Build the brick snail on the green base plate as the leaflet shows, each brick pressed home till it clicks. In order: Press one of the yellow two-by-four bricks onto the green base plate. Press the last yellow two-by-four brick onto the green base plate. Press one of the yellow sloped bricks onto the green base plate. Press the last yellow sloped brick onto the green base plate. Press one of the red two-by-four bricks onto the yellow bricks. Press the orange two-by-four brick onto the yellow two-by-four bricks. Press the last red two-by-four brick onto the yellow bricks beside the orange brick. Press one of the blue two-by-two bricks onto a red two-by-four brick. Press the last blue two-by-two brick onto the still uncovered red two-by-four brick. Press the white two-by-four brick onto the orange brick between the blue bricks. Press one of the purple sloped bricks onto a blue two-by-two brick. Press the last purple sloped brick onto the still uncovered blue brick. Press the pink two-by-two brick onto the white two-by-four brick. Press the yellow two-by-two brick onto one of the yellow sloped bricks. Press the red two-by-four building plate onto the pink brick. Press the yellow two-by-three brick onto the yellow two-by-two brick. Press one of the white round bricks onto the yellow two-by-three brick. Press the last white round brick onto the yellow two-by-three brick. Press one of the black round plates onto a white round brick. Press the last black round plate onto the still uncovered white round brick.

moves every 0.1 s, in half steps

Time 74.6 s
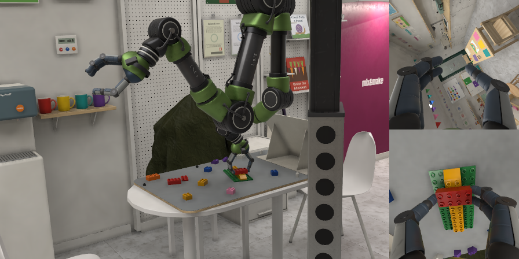C511 R551656765500600499402500480058t500462645i512537646m488538646e586561706 L433522550404529498527584453043t500530645i512471646m488471646e530556588

R504518500
R503504501
R503492501
R503490501
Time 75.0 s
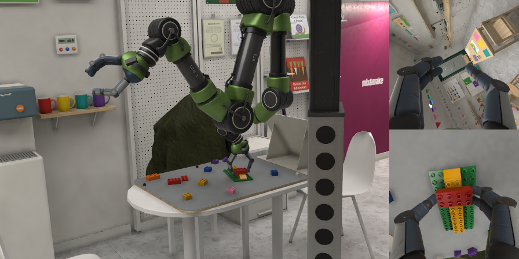C511 R551656765500600499402500480058t500462645i512538646m488538646e586561706 L433522551404529498527584453043t500530645i512471646m488471646e530556587

hold
hold
hold
hold
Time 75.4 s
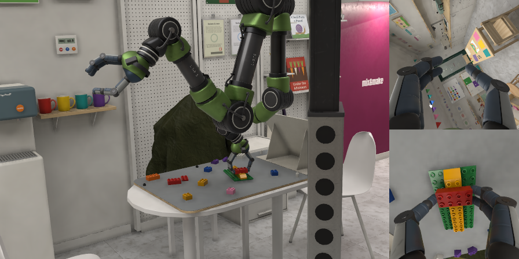C511 R551655765500600499402500480058t500463645i512538646m488538646e587561706 L433521551404529498527584453043t500530645i512471646m488471646e530556587

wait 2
Rt500508499i500494500m500494500
Rt500501500i500499500m500499500
Rt500498500i500501500m500501500
Rt500497500i500502500m500502500
Rt500496500i500504500m500504500
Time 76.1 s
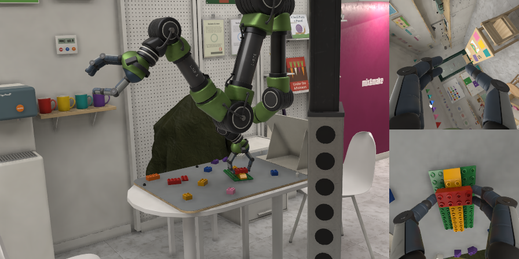C511 R551655765500600499402500480062t500460645i512540646m488540646e587561706 L433521551404529498527584453043t500530645i512471646m488471646e530556587

Rt500494500i500505500m500506500
Rm500504500
hold
hold
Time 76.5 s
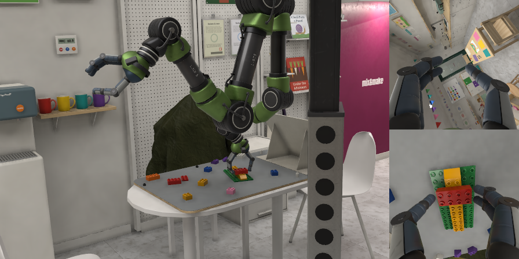C511 R551655765500600499402500480073t500454645i512544646m488544646e587561706 L433521551404529498527584453043t500530645i512471646m488471646e530556587

hold
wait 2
R497472502500504500500i500501500m500501500
R488444503500514500500
R465416507501536502500
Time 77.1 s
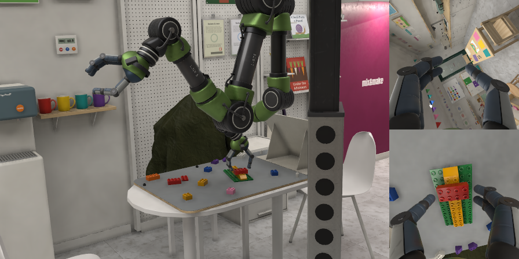C511 R550650766500600499401500484073t500454645i512545646m488545646e587561705 L433521551404529498527584453043t500530645i512471646m488471646e530556587

R444404513502556503500i500501500
R426406517508564514500
R419416516516564526500
R416426516521562534500
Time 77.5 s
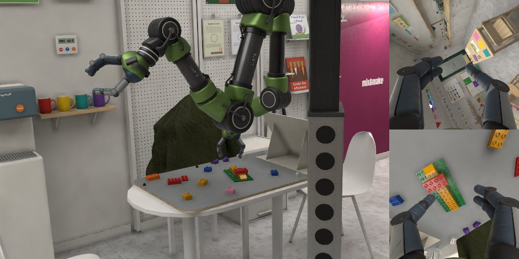C511 R538635768492599506402491518074t500454645i512545646m488545646e585561708 L433521551404529498527584453043t500530645i512471646m488471646e530556587

R416436516521562539500
R415444514514564538500
R415450514508568537500
R414456517501572532500
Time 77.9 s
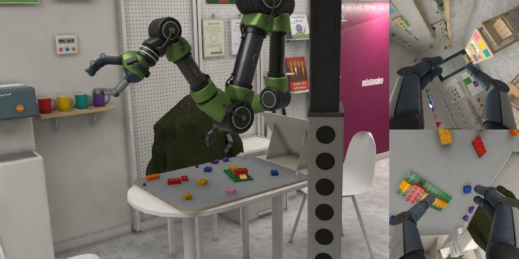C511 R523626771477595521419469550074t500454645i512545646m488545646e584561708 L433521551404529498527584453043t500530645i512471646m488471646e530556587

R414460517494574529500
R415458519488574526500
R416456520483576522500
R418450524478576518500
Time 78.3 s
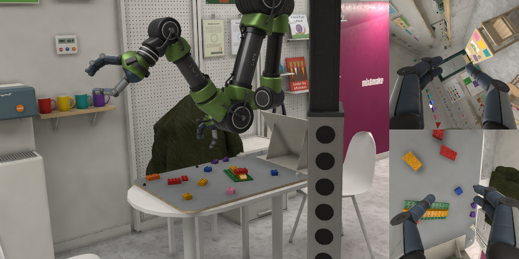C511 R509619774474593526453464580074t500454645i512545646m488545646e579560714 L433521551404529498527584453043t500530645i512471646m488471646e530556587

R419446528474576516500
R418438531471576510500
R416432535468574505500
R413424541465572500500
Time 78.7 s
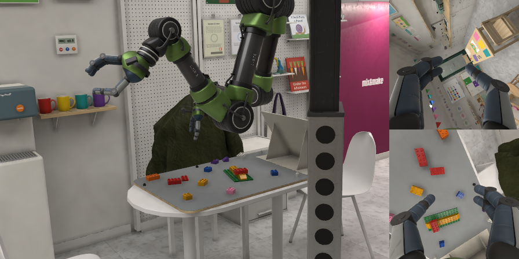C511 R495609779480596521493477597074t500454645i512545646m488545646e569558723 L433521551404529498527584453043t500530645i512471646m488471646e530556587

R410418545464570494500
R409414546463564485500
R415416542464556480500
R433430531473542479500
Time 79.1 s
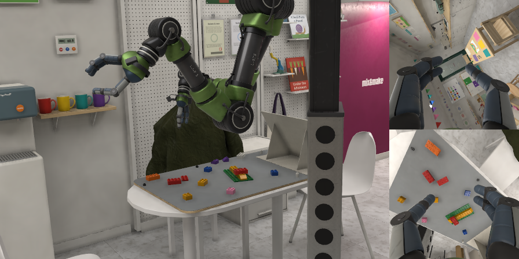C511 R480596786493600506527496596074t500454645i512545646m488545646e553550739 L433521551404529498527584453043t500530645i512471646m488471646e530556587

R455450522481528484500
R477472512
R491486505495506496500
R500494500
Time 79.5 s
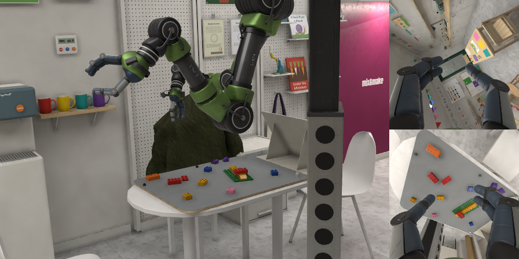C511 R476592788500600500535500594074t500454645i512545646m488545646e545543746 L433521551404529498527584453043t500530645i512471646m488471646e530556587

hold
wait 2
R500502500 L502502499
R502508499e498508501 L502508499e497510499
R502520499e498520501 L502520499e497522499
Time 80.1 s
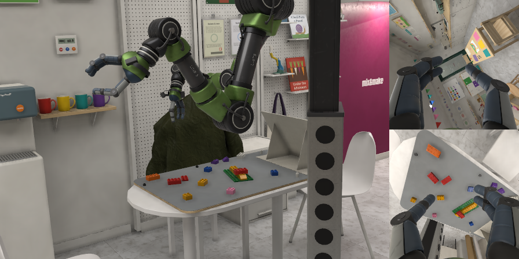C511 R476592788500600500535500594074t500454645i512545646m488545646e545543746 L433522551404529498527584453043t500530645i512471646m488471646e530557588

R503532498e498536501 L502532499e497536499
R502546499e498546501 L502546499e498546501
R502558499e498552501 L503558501e504554502
R503566501e498554501 L503566501e508558505
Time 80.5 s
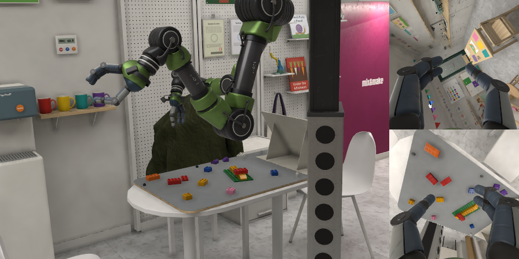C511 R476599788500600500535500594074t500454645i512545646m488545646e545550746 L433529551404529498527584453043t500530645i512471646m488471646e530564588

R503562501e498554501 L503562501e505558504
R503556501e498554501 L503558498e501556502
R502552499e498554501 L503554498e500556500
R502554499e498554501 L503556498e500556500
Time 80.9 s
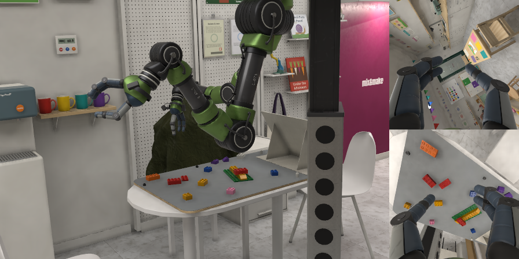C511 R476609789500600500535500594074t500454645i512545646m488545646e545559746 L433539551404529498526584453043t500530645i512471646m488471646e531573588

R502556499e498554501 L502556499e500556500
R502556499e498554501 L503556501e501556502
R502552499e498554501 L503554501e498554501
R502552499e498554501 L503554501e498554501
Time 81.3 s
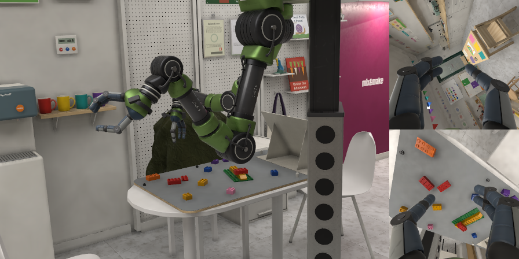C511 R476618788500600500535500594074t500454645i512545646m488545646e545568746 L433548551404529498527584453043t500530645i512471646m488471646e531582588

R502554499e498554501 L502554499e498554501
R502552499e498554501 L502550499e497554499
R502554499e498554501 L502554499e497554499
R502552499e498554501 L503552498e497554499
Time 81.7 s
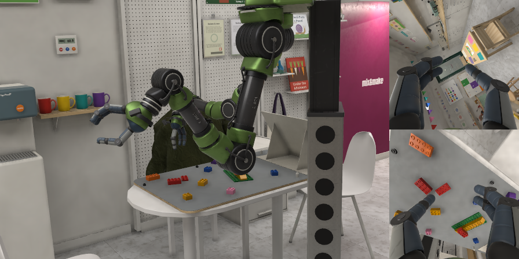C511 R476627788500600500535500594074t500454645i512545646m488545646e545577746 L433557551404529498527584453043t500530645i512471646m488471646e531591588

R502552499e498554501 L503554498e498554501
R503552501e498554501 L503554498e500554500
R503552501e498554501 L503552501e497554499
R503552501e498554501 L503552501e497554499
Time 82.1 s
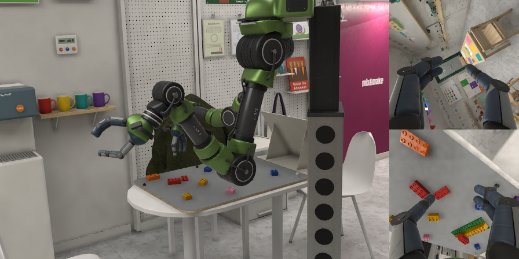C511 R476636788500600500535500594074t500454645i512545646m488545646e545586746 L433566551404529498527584453043t500530645i512471646m488471646e531600588

R502546499e498554501 L503546501e493552497
R502538499e498550501 L502538499e490548495
R502524499e498536501 L502524499e490534495
L502512499
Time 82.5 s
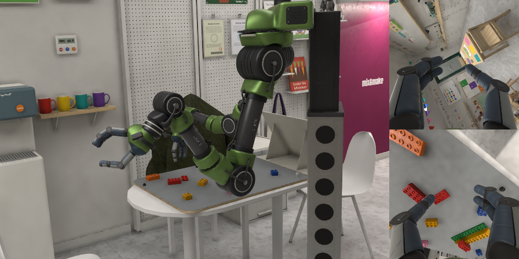C511 R476643788500600500535500594074t500454645i512545646m488545646e545595746 L433573551404529498527584453043t500530645i512471646m488471646e530608587

hold
hold
hold
R493502497500504500500
R482502494500510500500
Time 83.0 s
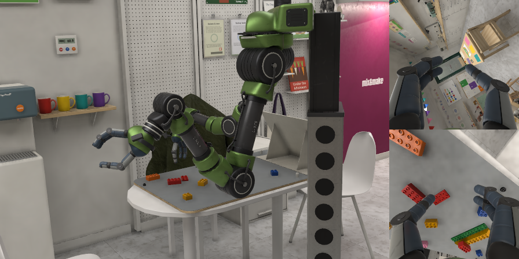C511 R476644788500600500536500593074t500454645i512545646m488545646e545595746 L433574551404529498527584453043t500530645i512471646m488471646e530609587

R454506481500526500500
R424510471500540500500
R403514463500550500500
R393514462500554500500
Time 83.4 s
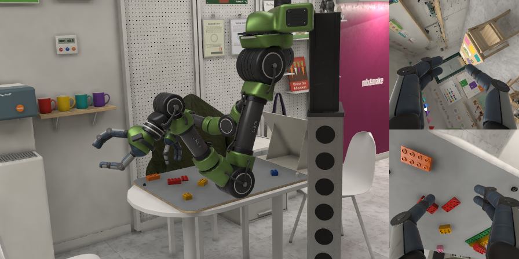C511 R465645785500600500552500585074t500454645i512545646m488545646e541594745 L433574551404529498527584453043t500530645i512471646m488471646e530609587

R390516461501556502500
R395520461501556502500
R408526464501550502500
R427532472501542502500
